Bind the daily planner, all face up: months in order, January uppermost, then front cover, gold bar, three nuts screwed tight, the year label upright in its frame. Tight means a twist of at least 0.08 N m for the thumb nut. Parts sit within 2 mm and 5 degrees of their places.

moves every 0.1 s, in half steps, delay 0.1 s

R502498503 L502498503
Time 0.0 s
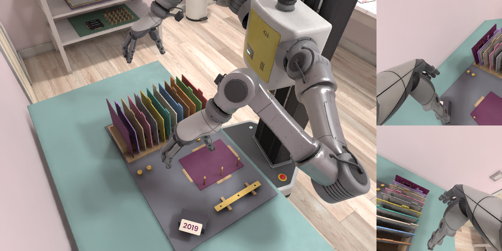C548 R459646461500600500405500468104t509490633i525612635m507613635r489613631e463606553 L497653362500600500595500532104t509510633i525388635m506387635r489387631e590651342

Ri499500500m500498500
Ri497500500m499479498r500489501
Ri494500500m498453484r499455493
Ri493500499m500443458r499437468
Rm501460455r500449443
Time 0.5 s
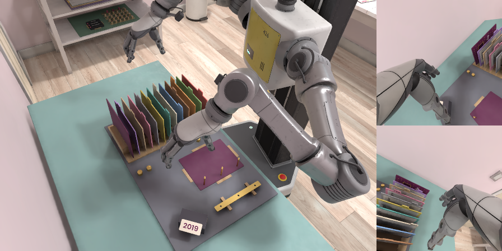C548 R459646461500600500405500468093t509490633i521612635m505587631r488594632e463606553 L497653362500600500595500532104t509510633i525388635m506387635r489387631e590651342

Rm502484469r500478451
Rr501496478
Rm500499493r501500493
Rm500500495r501500497
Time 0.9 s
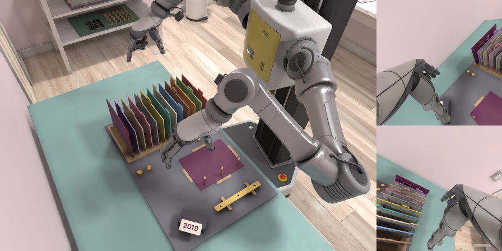C548 R459646461500600500405500468074t509490633i517612634m507547585r488543574e463605553 L497653362500600500595500532104t509510633i525388635m506387635r489387631e590651342

hold
hold
hold
Lr500509501
Lr499540495
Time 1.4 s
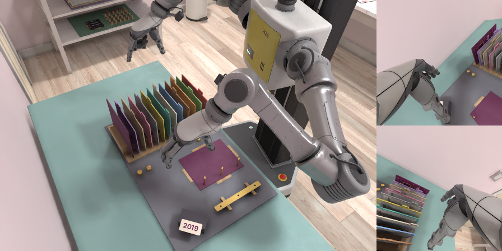C548 R459646461500600500405500468074t509490633i517612634m507547581r489543571e463606553 L497653362500600500595500532104t509510633i525388635m506387635r489387631e590651342

Li501500500r500566467
Lr500554446
Lr502525453
Lr501503474
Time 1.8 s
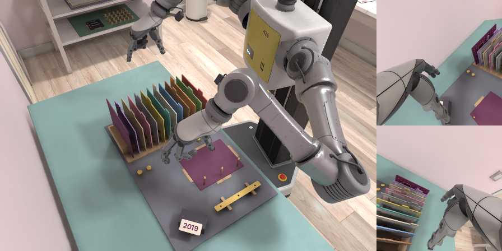C548 R459646461500600500405500468074t509490633i517612634m507547581r489543571e463606553 L497653362500600500595500532104t509510633i526388635m506387635r489456588e590651342

hold
Lr500499496
hold
Lr500500499
B497497505
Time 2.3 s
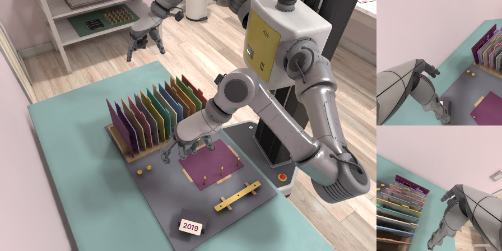C548 R459646461500600500405500468074t509490633i517612634m507547581r489543571e463606553 L497653362500600500595500532104t509510633i526388635m506387635r489456572e590651342

B491488517
B482477534
B474467549
B468459560
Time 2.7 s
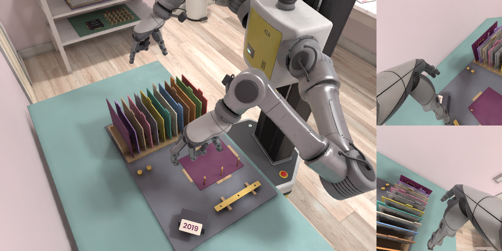C548 R463646459501600500407501463074t509490633i517612634m507547581r489543571e462605552 L506653363501600501593499537104t509510633i526388635m506387635r489456571e600651348

B465454566
R498500501 B465452568
B467455565
B471461557
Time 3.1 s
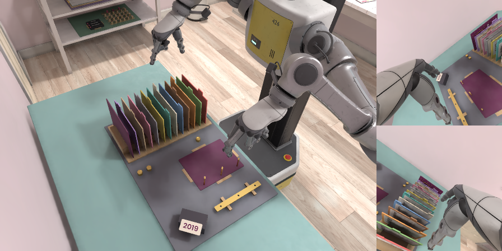C548 R481645459500600500415500447074t509490633i517612634m507547581r489543571e461606549 L541652372500600500585500553104t509510633i526388635m506387635r489456571e635651374

B477470544
B485481529
hold
hold
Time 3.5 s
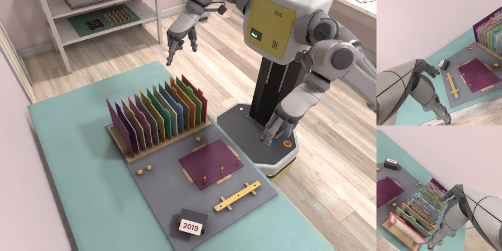C548 R492645460500600500423500436074t509490633i517612634m507547581r489543571e461606546 L563652382500600500577500564104t509510633i526388635m506387635r489456571e657651397

B500500500
hold
hold
hold
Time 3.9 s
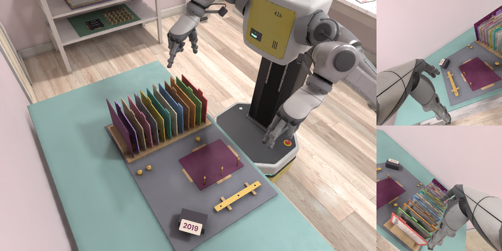C548 R492646458500600501424501435074t509490633i517612634m507547581r489543571e461606546 L564653381500600501576500565104t509510633i526388635m506387635r489456571e658651398

hold
hold
hold
hold
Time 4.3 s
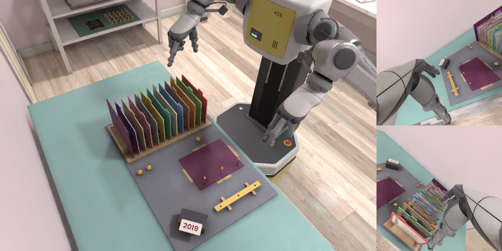C548 R492646459500600500424500435074t509490633i517612634m507547581r489543571e461606546 L564653382500600500576500565104t509510633i526388635m506387635r489456571e658651398

R489500508492502496500t501504501i500492502 L494504499505496497500t501496501i500503501m500502500
R474502511485502489500t501507501i499489502 L486516490510490493500t501493501i500506501m500506500
R448508520471504477500t502510501i500487501 L469532478518482484500t502490500i500509500m500509500e457476484
R427514525458506469500t502510500i500489500 L458546466528474477500t502490500i500510500m500510500e443458479
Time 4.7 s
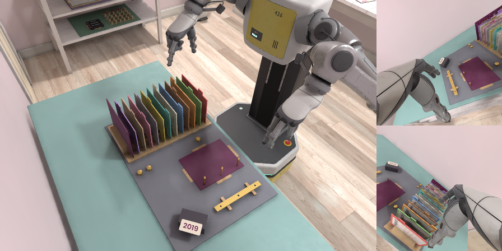C548 R490646460504600495423500436066t509494634i516605636m507547581r489543571e459608551 L563654381502600504574495567099t509506634i526391636m506390635r489456571e655651397

R414518532450508464500t502509500i500490500 L451554459535468473500t502490500i500509499m500510500e428458478
R412518531448508461500t502509500i500490500 L450560454536466472500t502490500i500509500m500510500e410464478
R415516529447508460500t502509500i500490500 L453558455532466472500t502490500i500510500m500511500e410470483
R417522528448508461500t502510500i500490500 L459556460529470475500t502490500i500510500m500511500e410478488
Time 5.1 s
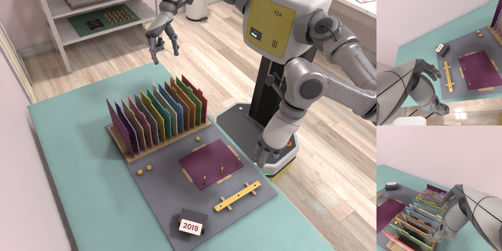C548 R474649463526589463420499440046t511506634i516591636m507547580r489543571e452624578 L553666373518593531554465576073t511493634i526404635m506403635r489456571e641642392

R425526526453508465500t502509500i500490500 L469538470522478482500t502490500i500511500m500511500e427484493
R437536523460508472500t502509500i500489500 L483524483512486489500t502490500i500511500m500510500e452494498
R462532515473506483500t501508500i500489500 L494510492505492497500t501491500i500511500m500510500e477496499
R484528509486502490500t501508500i500489500 Lt500497500i500505500m500505500
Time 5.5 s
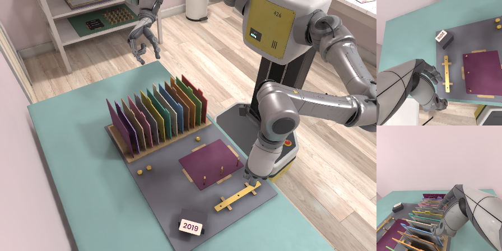C548 R459654467542564436416500445028t513518634i516578636m507547580r489543571e454641599 L547674367525583550535444576046t514480634i526418636m506417635r489456571e626638391

R497516502t501509500i500491500 L503500500498500501500t500498500i500503500m500505500
R500506500t501510500i500493500 Lt500501500m501500500
Rt502510500i501495499 Lt501490498i499507498m500505498r500500499
Rt500502500 Lt500499500i500501500m500501500r500501500
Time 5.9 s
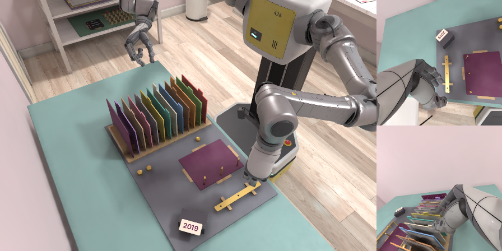C548 R457657468544558431416500446011t515529634i517565636m507547580r489543571e455646602 L547675367524583550534444576036t514476634i526424636m507424635r489456571e626638391

Rt501510497i502487496m500500498r500500499 Lt500499500i500501500r500500501
Rt500501500i499500500m500501500r500501500 Lt500489498i500505499m500505499r500500498
R501496502t500503500i499503501m500500501r500500501 L502496503t500501500i500498500m500499500r500499500
R502496503t500500501m500500501r500500501 Lt499503501m500498501
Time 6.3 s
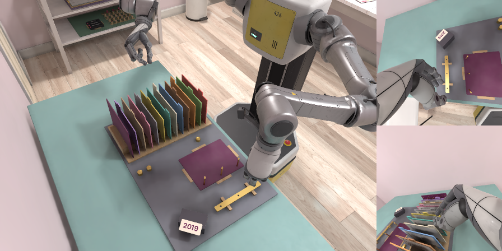C548 R457658468544558431416500446000t517538633i518556634m507547579r489543571e455646602 L546675367524583550534444576027t515470633i525428635m507427635r489457571e626638391

Rt501511497i502490497m500500499r500500499 Lm500497501r500500501
Rt503525490i505475488m500500496r500500497
Rt500499500i500501500m500499500r500500499
Rt499495502i499508502m500500501r500500501
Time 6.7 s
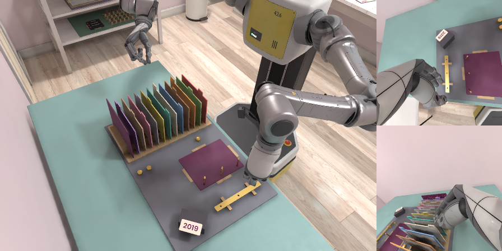C548 R457657468544558431416500446000t518543632i519555633m507547579r489544570e455646602 L547675367524583550534444576032t515473634i525425635m507425635r489456571e626638391

R503502500t499494502i499508503m500500502 L502502503
R503516500t499497501e499520496 L502514503e494520499
R501532502e499536496 L501532502e493536500
R501546502e500548497 L500546500e493546497
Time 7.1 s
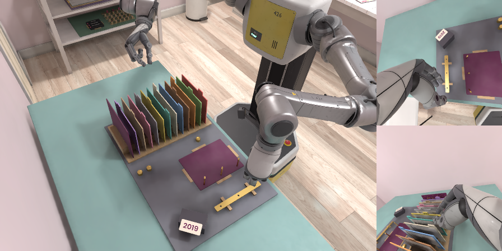C548 R457659468544558431416500446001t517538634i517563636m507547580r489544571e455647602 L547676367524583550534444576032t515473634i525425635m507425635r489456571e626639391

R500542500e499544496 L500544500e494544499
R501538502e499542496 L501538502e494540499
R502536503e499542496 L502536503e494540499
R502530503e499540496 L502528503e493538497
